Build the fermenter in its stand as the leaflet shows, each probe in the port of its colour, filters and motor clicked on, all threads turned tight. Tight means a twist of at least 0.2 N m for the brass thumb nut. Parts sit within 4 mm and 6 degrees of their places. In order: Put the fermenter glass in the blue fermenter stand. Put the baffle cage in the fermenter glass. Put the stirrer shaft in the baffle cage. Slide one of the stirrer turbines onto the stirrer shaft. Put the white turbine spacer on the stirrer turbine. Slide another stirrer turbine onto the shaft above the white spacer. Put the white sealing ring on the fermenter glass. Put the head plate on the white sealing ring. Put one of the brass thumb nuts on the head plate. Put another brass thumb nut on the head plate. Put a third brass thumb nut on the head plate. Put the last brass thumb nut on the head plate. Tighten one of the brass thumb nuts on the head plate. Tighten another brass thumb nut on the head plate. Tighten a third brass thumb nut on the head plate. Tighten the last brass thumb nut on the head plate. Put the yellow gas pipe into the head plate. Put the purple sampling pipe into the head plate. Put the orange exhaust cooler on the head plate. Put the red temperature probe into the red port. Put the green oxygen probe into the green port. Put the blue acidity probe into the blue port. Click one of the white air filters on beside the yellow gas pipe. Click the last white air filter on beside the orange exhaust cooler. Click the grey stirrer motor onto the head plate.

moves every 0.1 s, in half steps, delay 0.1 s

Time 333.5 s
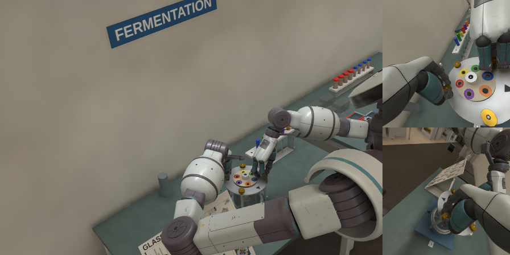C533 R550794584500600500423500437013t518542652i534576654m506574653e676767602 L509794588499600500489500401013t527457652i534421655m507426653e471739453

R497498500500514500500 L504496501t497489496i499507498m500504498
R497498500500524500500 L503496500500500500500t500501500i500499500m500499500e497492500
R498498499500522500500
Li500499500m500499500
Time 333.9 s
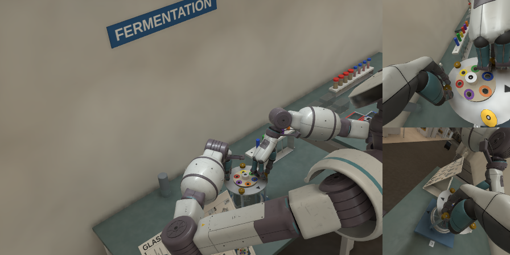C533 R550794584501600499417500445013t518542652i533576654m506574653e678768602 L509794588499600500490500401017t527460653i533419655m506425653e471738453

Lt500500499
Rt515542480i496475490m501481491 Lt500502500i500497500m500498500
Lt498507500i500495500m501493500
Lt496508500i500496499m502491500
